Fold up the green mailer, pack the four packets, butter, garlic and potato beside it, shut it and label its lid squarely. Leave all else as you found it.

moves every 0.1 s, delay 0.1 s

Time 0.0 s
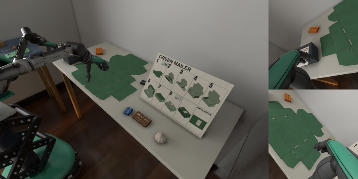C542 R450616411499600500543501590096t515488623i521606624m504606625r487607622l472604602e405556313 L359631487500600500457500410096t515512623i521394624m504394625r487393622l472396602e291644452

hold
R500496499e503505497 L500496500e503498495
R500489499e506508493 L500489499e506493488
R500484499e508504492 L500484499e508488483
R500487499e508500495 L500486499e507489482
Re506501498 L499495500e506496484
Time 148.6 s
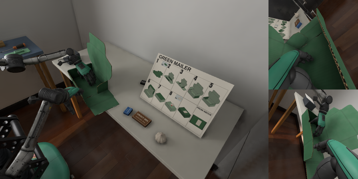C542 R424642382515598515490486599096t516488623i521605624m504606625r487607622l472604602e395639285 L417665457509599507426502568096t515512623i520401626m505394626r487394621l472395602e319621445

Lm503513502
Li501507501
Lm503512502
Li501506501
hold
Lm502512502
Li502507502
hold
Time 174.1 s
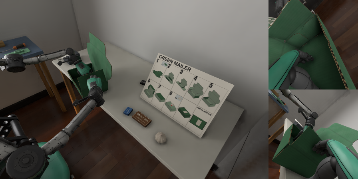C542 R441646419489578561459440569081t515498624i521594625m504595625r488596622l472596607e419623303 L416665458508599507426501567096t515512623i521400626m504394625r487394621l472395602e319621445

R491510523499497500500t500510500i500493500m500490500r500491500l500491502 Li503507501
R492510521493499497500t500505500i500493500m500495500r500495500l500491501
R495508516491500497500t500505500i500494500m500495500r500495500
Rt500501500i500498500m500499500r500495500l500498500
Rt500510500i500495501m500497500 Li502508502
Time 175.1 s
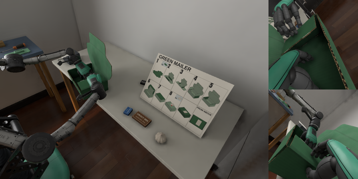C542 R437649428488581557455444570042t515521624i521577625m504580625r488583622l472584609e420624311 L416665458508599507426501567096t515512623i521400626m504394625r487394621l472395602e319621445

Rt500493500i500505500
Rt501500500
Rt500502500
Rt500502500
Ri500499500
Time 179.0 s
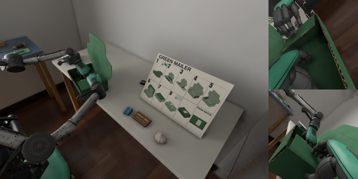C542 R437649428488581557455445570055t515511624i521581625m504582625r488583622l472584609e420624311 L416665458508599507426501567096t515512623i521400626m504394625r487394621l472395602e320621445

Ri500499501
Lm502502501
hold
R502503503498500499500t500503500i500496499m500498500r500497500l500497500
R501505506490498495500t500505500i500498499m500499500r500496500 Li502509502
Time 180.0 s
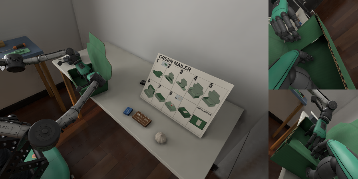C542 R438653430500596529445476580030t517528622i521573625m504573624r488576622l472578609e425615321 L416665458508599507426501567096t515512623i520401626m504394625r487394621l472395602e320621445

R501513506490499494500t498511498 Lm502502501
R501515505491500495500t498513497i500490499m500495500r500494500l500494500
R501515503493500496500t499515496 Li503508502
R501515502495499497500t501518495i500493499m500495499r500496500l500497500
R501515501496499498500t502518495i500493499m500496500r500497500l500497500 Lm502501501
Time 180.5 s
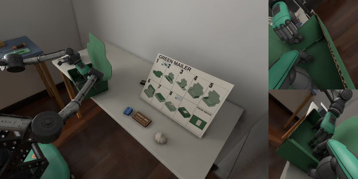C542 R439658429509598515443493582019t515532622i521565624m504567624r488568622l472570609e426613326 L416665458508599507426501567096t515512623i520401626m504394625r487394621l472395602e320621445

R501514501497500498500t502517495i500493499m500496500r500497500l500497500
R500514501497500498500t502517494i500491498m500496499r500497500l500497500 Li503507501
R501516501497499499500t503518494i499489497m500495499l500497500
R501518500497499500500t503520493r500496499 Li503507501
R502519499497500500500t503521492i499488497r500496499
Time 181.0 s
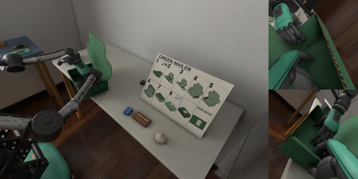C542 R440659429513598512442498582016t515534622i521565624m504565624r488564622l472566609e426613327 L416665458508599507426501567096t515512623i520400625m504393625r487394621l472395602e319621445

R502519499497500500500t503522492m500495499r500496499 Li503508502
Rt504523491i500487497 Li503510502
R503519499
Rt504525490i500486496m500494499r500496499 Lm502503501
Rt504526489
hold
Rt504528488i500484495m501493498r501495498 Li504510502
R503519498
Rt505529487
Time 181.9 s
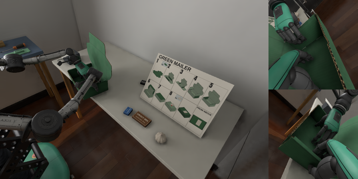C542 R440659429514598512442498582016t514534622i521565624m504565624r487564621l472565609e426613326 L416665458508599507426501567096t515512623i520400625m504393625r487394621l472395602e320621445

R503519498t505530486i499483495 Lm502503501
Rt505531485i499483494m500492498
hold
Rt505532484i500481494
hold
Lm501504501
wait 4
Li505510502m502504501
hold
R503517498
R503514498
R503511497
R503508497
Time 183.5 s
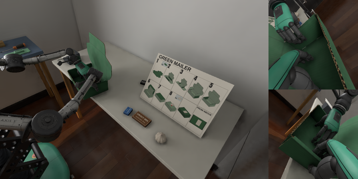C542 R440659429513598511442498582015t515535622i521565624m504565624r488564621l472565609e426613326 L416665458508599507426501567096t515512623i521400625m504393625r487394621l472395602e320621445

R503505497
R503502497 Lm500504501
R503501497i499480493m501490497
R503501498
hold
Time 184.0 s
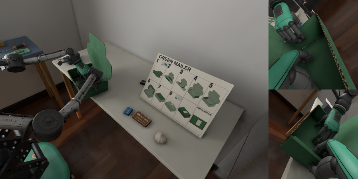C542 R440659428513599510442499582012t515538621i521565625m504565624r488564621l472565609e426612326 L416665458508599506426502567096t515512623i521400625m505394625r487394621l472395602e320621445

Rt505531483i499478492m500488496r500494498
Rt505532483i499477492m500487496l500496500
Li503510502
Rt504532482i498479492m500488496r501495499l500496500 Lm499504501
Rt503527486i498482493r500497500l500497500
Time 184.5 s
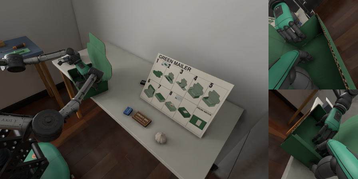C542 R441659427513599510442500582003t516542621i522560624m504561624r488561620l472562609e426612326 L417665458508599507426501567096t515512623i521400625m505394625r487394621l472395602e320621445

Rt504530483i498480492m500488496r500496499
R501502500
R502504500t505532481i499479491m501488495r501495498l501497499
R502505499 Lm499503501
R502507499
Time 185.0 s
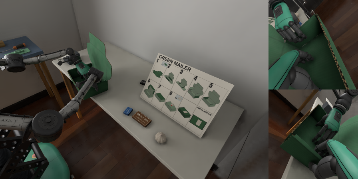C542 R441659428513599510442499582003t516541621i529558624m504559624r488560621l473560609e426612326 L416665458508599507426501567096t515512623i521400625m505394625r487394621l472395602e320621445

R502508498
R502510497
hold
R502510497t504534480i490479490r500497499l501499500 Lm499503501
hold
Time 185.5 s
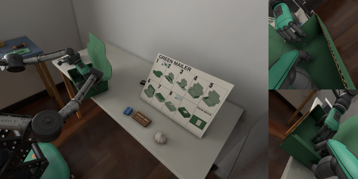C542 R441659428513599511442499582003t516541621i528558624m505559624r488560621l473560609e426612326 L416665458508599507426501567096t515512623i521400625m504394625r487394621l472395602e320621445

Lm499503501
Rt506533481l502498499 Lm499503501
Lm499503502
hold
Rl501500500
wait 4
R504511500505501491500e501500486 Lm500502501
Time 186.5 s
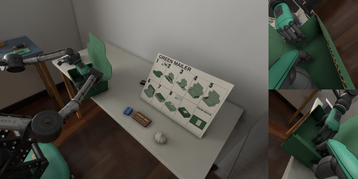C542 R440659427513599511442499581003t514542621i522559625m504560624r488561621l474561609e426613325 L416665457508599507426501568096t515512623i521400625m503394626r487394621l472395602e319621445

R504512501511501482500t506526487i498481492m500490496l499500500
R504513501514501478500t505520491i498485494m500492497r500497499
R506515502514501478500t503517493i498488496m500493498r500498500
R506515504513500480500t502514495i498490497m500494498
R507515504511500483500t501513496i499492498m500495499
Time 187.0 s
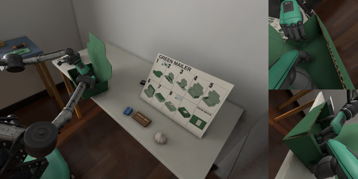C542 R441661428545583532442500582004t516540622i521559625m504560625r488560621l473561609e426614312 L416665457508599507426501567096t515512623i521400625m503394625r487394621l472395602e320621445

R506516504508501488500t500512496m500496499 Lm501502501
R505516503504501493500t500511496i500494498m500497499
R505517502r500499500
R505519502500500499500t501510496i500495498
Rt502510497 Lm501502501
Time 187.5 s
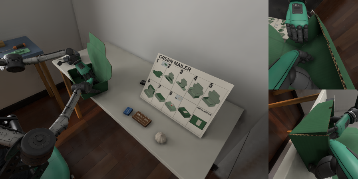C542 R442662429555574539443499582005t515539623i521558624m504559625r488560621l473561609e424617309 L416665457508599507426501567096t515512623i521400625m503394625r487394621l472395602e320621444

R505519501t502510497r500498500
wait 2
Rr500498499
Rt502510497 Li504509502
Lm502502500
hold
Lm502503501
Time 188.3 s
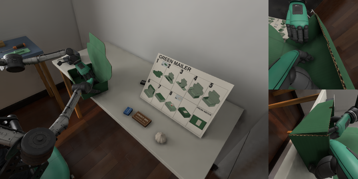C542 R442663429554575539443499582005t514538623i521558624m504559624r487559621l473561609e424617310 L416665458508599507426501567096t515512623i521400625m504393625r487394621l472395602e320621445

hold
hold
hold
hold
hold
hold
hold
hold
hold
hold
hold
hold
Lm501504501
hold
hold
Li505509502
hold
hold
hold
hold
hold
hold
hold
Li504509502
hold
hold
Lm501504502
hold
hold
hold
hold
hold
hold
Lm501504501
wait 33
Lm500504501
hold
hold
hold
hold
hold
hold
hold
hold
Lm501504501
hold
hold
hold
hold
hold
hold
hold
hold
hold
R504515501t503514495i499494498m500497499 L502508502502506505500
R503512500t505527487i499487495m501493497r501497499l500499500 L506496503501511504500
R503510500t507536479i499481492m501490496r501495498l500498500 L509485504501513503500
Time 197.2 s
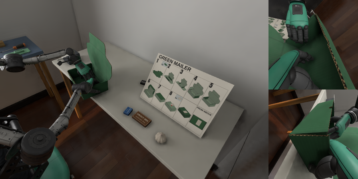C542 R442663429554575538443499582005t514538623i521557624m504558624r487559621l473561609e424617309 L417664458508600506429501571096t515512623i523402626m504396626r487394621l472395602e323618444

R502507502500499498500t507536479 L510476505500511501500i500502501m500498500
R501507510500498498500t506536479i499481491l500498500 L502476510499504500500i497490498m499497499
R500507520501497499500m500490495 L494482517499496500500i497488497m499497499
R499507526501497499500l500498500 L490486523500492500500i497490497
R499506527501497499500t507536479 L489486523500491500500
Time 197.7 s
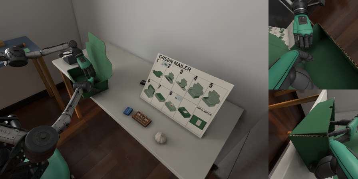C542 R442663434552575540440500580003t513539623i517557624m504558624r488558621l472559609e424617316 L417654463508600505434501575096t515512623i522398625m504394625r487394621l472395602e325611446

R499506526501497498500 L489485522500491500500
R499506526501497498500 L490485521499491500500i500499500
R499506526501497499500l500498499 L490485522499491500500
R500506526501497499500 L490486522499491500500
R499506526501497499500 L490486522500491500500
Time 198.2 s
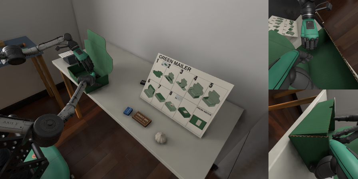C542 R441663448550575542435500576003t513539623i517557624m503558624r488558621l472558609e423618329 L411645475507600506423502564096t515512623i521394624m504394625r487394621l472395602e319610452

R499506526502496499500 L490485522500492500500e489494510
R499506526502496499500 L489485522500492500500e489493510
R499506526501497499500 L490485522499491500500
R499506527501497499500 L490485522499491500500
R499506525502497499500 L490487521499492500500
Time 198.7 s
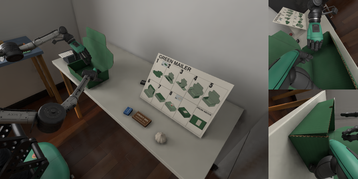C542 R440663461547575546430500572003t513539623i517557624m503558624r488558621l472558609e419617344 L406637486507600506414503550096t515512623i521394624m504394625r487394621l472395602e314606456

R500506516 L494492513500495500500
hold
L501501501
hold
R500506501
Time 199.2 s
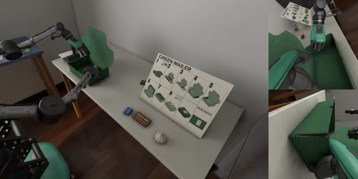C542 R440663466546575547429500570003t513539623i517557624m503558624r488558621l472558609e417617348 L403634490506600506411503545096t515512623i521394624m504394625r487394621l472395602e313605457

hold
hold
R500506501501500499500 L501502501
Ri503480491r500496499l499499500
L501502501
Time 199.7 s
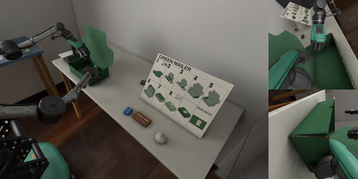C542 R440663466546575547429500570003t513539623i518557624m503558624r488558621l472558609e417616348 L404634490506600506411503545096t515512623i521394624m504394625r487394621l472395602e313605457

hold
Ri501482492l500498500
hold
Rt502520491i499491496m501495498r500498499l500499500
Rt499500500i495499499m500500501r500501500l500501500
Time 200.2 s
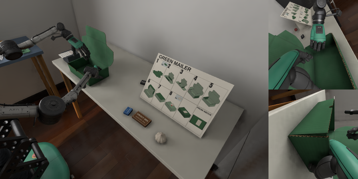C542 R440663467547575548429500570004t514538623i525556624m504557624r487558621l472558609e417617348 L404634490506600506411503545096t515512623i521394624m504394625r487394621l472395602e313605457

Rt500499500i495501500m500501500
Rt500499500i498502500m499502500r500502500l500502500
Rt501499499i499502500m500502499r500503500l499503500
Rt500499500i499503500m500503500r500503500l499504500
Rt501490500i499509500m500509500r500508500l501508500
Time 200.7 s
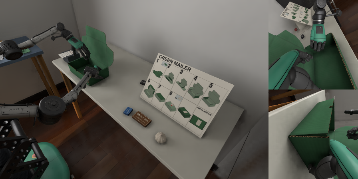C542 R440663467546575547429500570010t513535623i520560624m504560624r487562621l471562609e417617348 L404634491506600506411503545096t515512623i521394624m504394625r487394621l472395602e313605457

Rt501487501i500510501m500508501r500508500l500509500
Rt501491501i501507501m500506501l501508500
hold
R500494499498499501500t501496500i501505500m500506500r500505500l501506500
R498473497494498505500t501490500i500510500m500511500r500511500l500510500
